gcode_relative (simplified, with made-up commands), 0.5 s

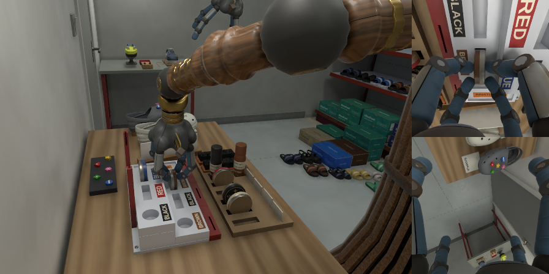R 591 -475 415, 37 -17 -91, 67 -63 39, 195, tips 0 -110 179, 109 0 179, 0 109 179, -109 0 179. L 721 1 73, 4 -13 -99, 50 86 -9, 30, tips 0 25 177, 26 -3 177, 3 -25 177, -22 3 176. Camera 646 774 531, -3 -91 -40, -100 2 3

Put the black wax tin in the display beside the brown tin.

T2 G91 G1 X-9.0 Y2.3 Z39.2 A1.0 B-3.4 C-10.7 S40.5
T2 M100 (thumb) 0.0 1.9 0.8
T2 M100 (index) 3.5 1.1 1.0
T2 M100 (middle) -1.8 -3.2 1.0
T2 M100 (ring) -4.7 -1.3 1.3
